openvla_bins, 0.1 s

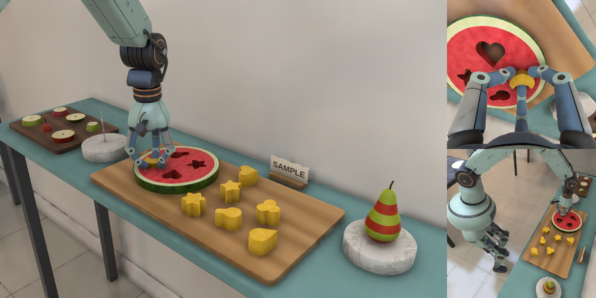R -160 27 949, 0 90 44, -85 -23 47, 27, tips 0 -20 146, 19 11 146, -19 12 146. Base. Camera 489, 0 -90 -44

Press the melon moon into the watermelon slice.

128 123 125 128 128 128 71 128 125 128 130 130 128 126 129 128 128 128 128
